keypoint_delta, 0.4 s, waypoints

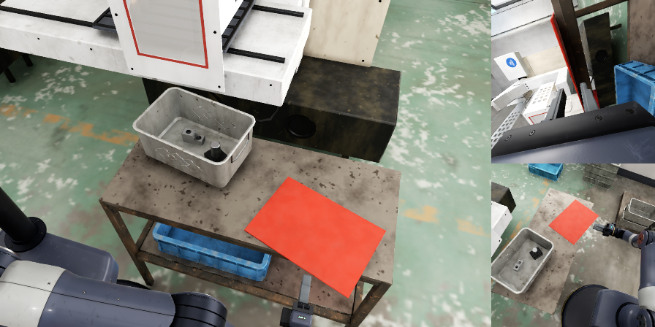R 145 935 356, 24 4 97, 0 100 -4, 30. Camera 943, 0 78 62, 100 1 0

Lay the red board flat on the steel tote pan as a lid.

R509512529498490499499490503
